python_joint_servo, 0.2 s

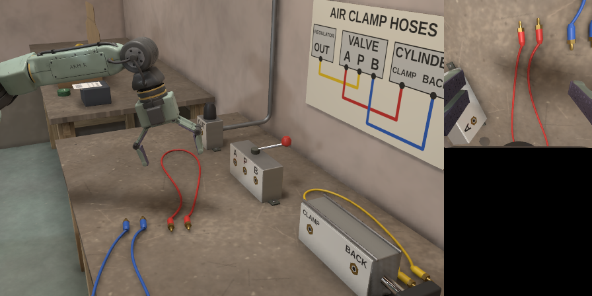R joints -86 106 72 113 -114 -85 81, 655 143 148, 21 -16 -97, -89 37 -25, 120. Torso joints 561. Base. Camera 371 -741 579, 38 83 -40, 91 -42 0
arm.servo_j([-1.493, 1.855, 1.252, 1.964, -1.987, -1.478, 1.422])
arm.gripper.move(0.120)
torso.move(0.561)
base.move(0.000, 0.000, 0.000)

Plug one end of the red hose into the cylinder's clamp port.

arm.servo_j([-1.492, 1.854, 1.254, 1.963, -1.986, -1.478, 1.422])
arm.gripper.move(0.080)
